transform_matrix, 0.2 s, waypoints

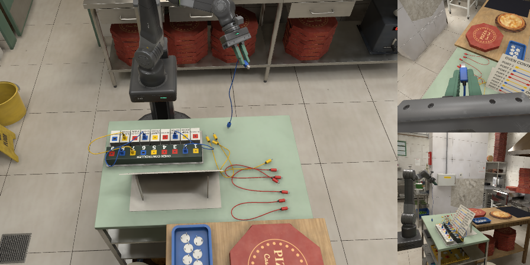R 436 432 539, 69 36 -63, 50 -86 6, 14. Base. Camera 1491 225 1536, -58 1 -81, 3 100 -1
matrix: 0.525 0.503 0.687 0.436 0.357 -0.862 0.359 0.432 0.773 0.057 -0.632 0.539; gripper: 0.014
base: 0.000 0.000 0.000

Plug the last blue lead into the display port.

matrix: 0.509 0.502 0.699 0.437 0.319 -0.864 0.389 0.430 0.800 0.025 -0.600 0.564; gripper: 0.000
